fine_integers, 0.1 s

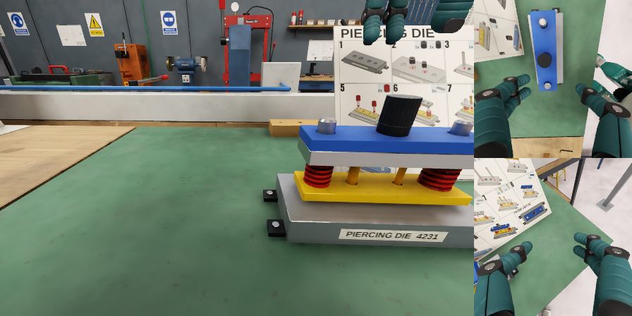R 575 -174 1073, 72 9 -69, 12 -99 0, 65, tips 0 -42 145, 12 40 147, -12 40 147. L 426 110 1085, 1 0 -100, -79 -61 -1, 71, tips 0 45 146, 12 -43 147, -12 -43 147. Base. Head 46 26. Camera 172 66 1051, 63 65 -44, 72 -70 0
57451,-17422,107265,-28426,-1808,-12137,6486,0,-4157,14539,1151,4038,14656,-1151,4041,14674,42594,10989,108460,-28145,13861,-68,7094,0,4460,14552,1151,-4338,14679,-1152,-4350,14716,0,0,0,7999,4507

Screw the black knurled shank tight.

57452,-17419,107263,-28431,-1804,-12136,6570,0,-4180,14540,1152,4050,14656,-1151,4139,14673,40555,11667,109900,-28150,13858,-2,7187,0,4462,14546,1151,-4365,14670,-1152,-4365,14707,9,-10,-1,7980,4507
